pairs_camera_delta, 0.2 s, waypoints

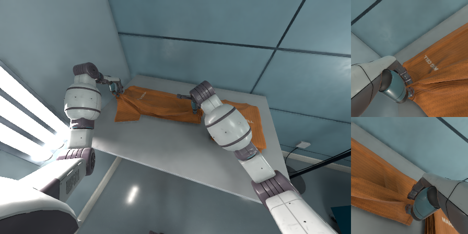R 123 -37 746, 0 67 75, 29 -71 64, 1, tips 23 51 150, 29 72 154, 6 72 153. L -406 -164 858, 0 67 75, -30 71 -64, 2, tips 23 -50 151, 30 -73 154, 6 -73 153. Base. Head 17 49. Camera 624, 0 -66 -75

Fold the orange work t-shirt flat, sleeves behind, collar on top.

R: position x=+5 y=-22 z=-1 rotation rx=+0.2 ry=+0.0 rz=+0.0 grip=-1 thumb thumb_x=+1 thumb_y=+13 thumb_z=-4 index index_x=+0 index_y=-10 index_z=-4 middle middle_x=+0 middle_y=-3 middle_z=-1 | L: position x=+4 y=-21 z=-1 grip=-2 thumb thumb_x=+0 thumb_y=-14 thumb_z=-5 index index_x=+0 index_y=+11 index_z=-4 middle middle_x=+0 middle_y=+4 middle_z=-2 | base forward=+0 left=+0 turn_left=+0.0 | head pan=-0.1 tilt=+0.0
